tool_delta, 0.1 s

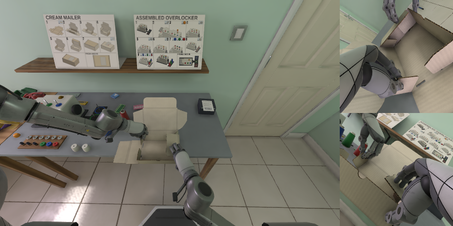R 25 613 276, -20 81 56, -27 -59 76, 68, tips 12 10 134, 24 95 135, 6 92 135, -11 87 131. L -171 611 395, 1 97 24, -100 2 -4, 0, tips 18 -45 134, 24 -57 135, 7 -58 135, -12 -55 131. Base. Head 0 46. Camera 1447, 0 72 69, 100 0 0

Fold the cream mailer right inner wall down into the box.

R500499501501500500497t499500500i500498500m500499500r500500500 L500500500500500500500t504464479i496521489m499513493r500504498 B500500500
